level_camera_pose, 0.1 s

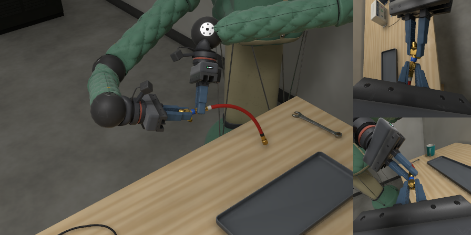R -12 674 915, 90 31 29, 31 -1 -95, 15. L 28 674 929, -14 77 -63, -24 59 77, 15. Camera 1663, -3 60 80, 100 5 0
R497669479590531529531499405015 L507668482486577437476559577015

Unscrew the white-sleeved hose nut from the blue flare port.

R497669479590532530532499405000 L507669482477590463470529591000
